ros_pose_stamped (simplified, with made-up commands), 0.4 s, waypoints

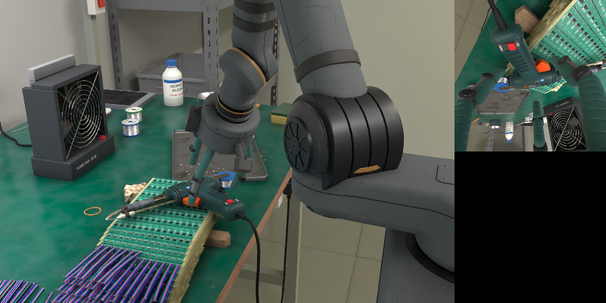R 500 -306 105, 38 -30 -88, 16 95 -26, 97. Base. Camera 158 527 555, 31 -86 -40, -94 -33 -1
pose: {position: {x: 0.5001, y: -0.3061, z: 0.1053}, orientation: {x: 0.054, y: 0.967, z: -0.144, w: 0.204}}
gripper: {position: 0.0965}
base: {forward: 0.0000, left: 0.0000, turn_left: 0.000}

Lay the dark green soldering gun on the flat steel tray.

pose: {position: {x: 0.4740, y: -0.3037, z: 0.1102}, orientation: {x: 0.177, y: 0.982, z: -0.050, w: 0.041}}
